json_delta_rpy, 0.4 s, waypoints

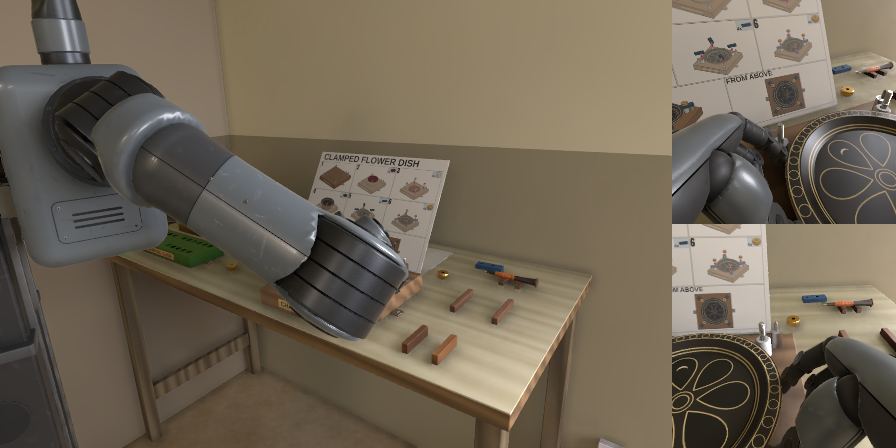R 525 -62 64, -3 57 -82, 100 -4 -7, 33, tips 17 12 124, 27 79 124, 6 44 75, -13 40 67. L 508 153 64, 7 -56 -82, -97 -22 6, 33, tips 17 -13 124, 27 -80 125, 6 -44 75, -13 -40 67. Base. Camera 24 -760 469, 49 82 -29, 85 -52 -4

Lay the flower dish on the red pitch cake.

{"right": {"position": {"x": -0.2, "y": -3.0, "z": -3.1}, "rotation": {"roll": 0.3, "pitch": -0.2, "yaw": -0.2}, "grip": 0.33, "thumb": {"thumb_x": 1.0, "thumb_y": 2.0, "thumb_z": 0.0}, "index": {"index_x": 0.1, "index_y": -1.0, "index_z": 0.6}, "middle": {"middle_x": 0.0, "middle_y": 0.0, "middle_z": -0.6}, "ring": {"ring_x": 0.0, "ring_y": 0.0, "ring_z": 0.3}}, "left": {"position": {"x": -0.7, "y": 2.2, "z": -2.2}, "rotation": {"roll": 0.0, "pitch": -0.1, "yaw": 0.0}, "grip": 0.33, "thumb": {"thumb_x": 3.1, "thumb_y": -0.1, "thumb_z": -0.3}, "index": {"index_x": 0.0, "index_y": 1.2, "index_z": -1.0}, "middle": {"middle_x": 0.0, "middle_y": 0.0, "middle_z": 0.1}, "ring": {"ring_x": -0.1, "ring_y": 0.1, "ring_z": -0.3}}, "base": {"forward": -0.1, "left": 0.0, "turn_left": 0.0}}
